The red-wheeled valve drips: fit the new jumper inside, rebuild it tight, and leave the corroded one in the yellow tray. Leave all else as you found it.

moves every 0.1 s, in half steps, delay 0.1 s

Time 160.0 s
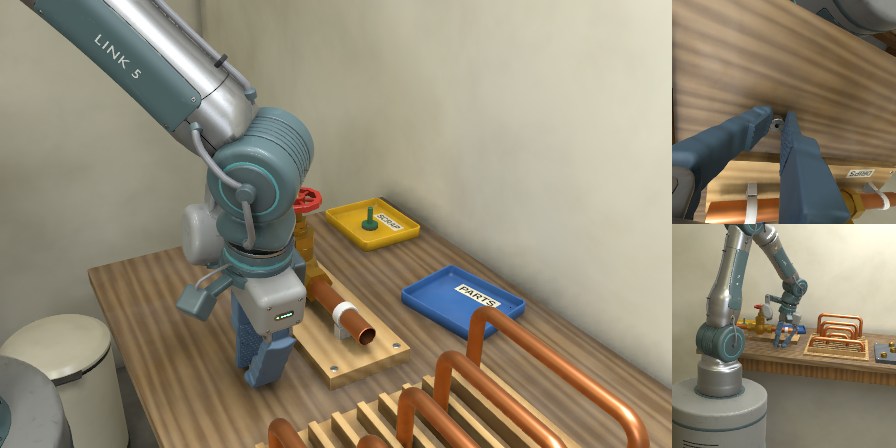C528 R479614387489597519450478584016e413490376

R492436501494414483500
R496434504492394481500
R498436504492388483500
R501440508491388487500
R505440513489388491500
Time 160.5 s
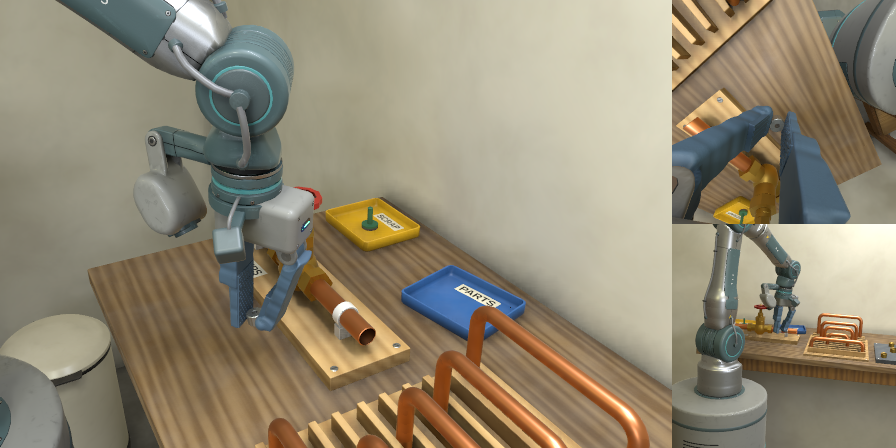C528 R478599388493599508405491528016e400488377

R508442519487386494500
R511444523486386498500
R515448530488388501500
R518450538485388504500
R522452551485388508500
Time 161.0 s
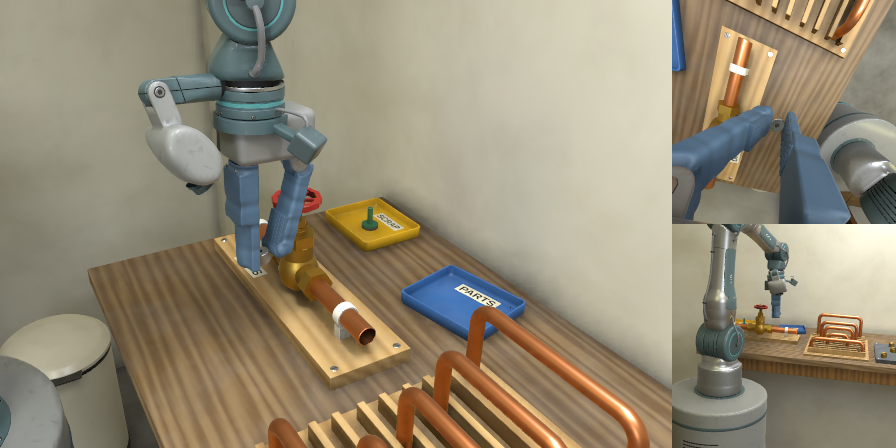C528 R481585393497600492423493436016e395487378

R527454566485390510500
R531462580486402513500
R530474588487420511500
R523492575493452507500
R514504552498480502500
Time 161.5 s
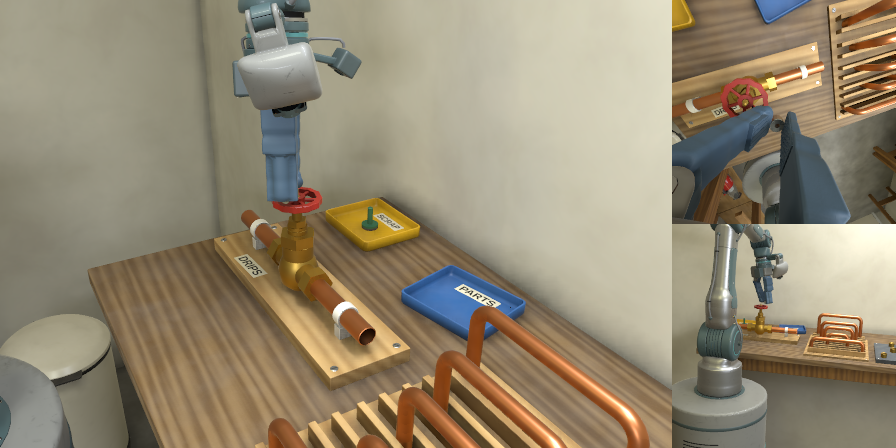C528 R488575410501598478501478402016e404488383

R507508527502496500500
R502504514
hold
R500500502500500500500
hold
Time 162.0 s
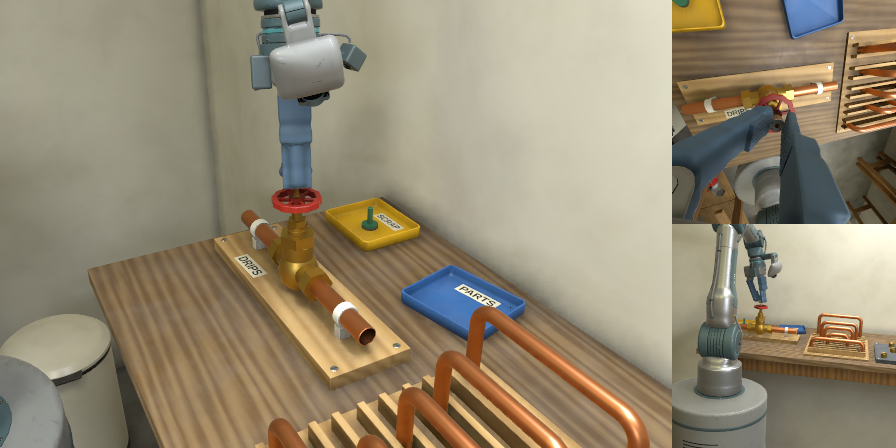C528 R490576418502597478511477403016e408489387

hold
hold
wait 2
R498496498
hold
hold
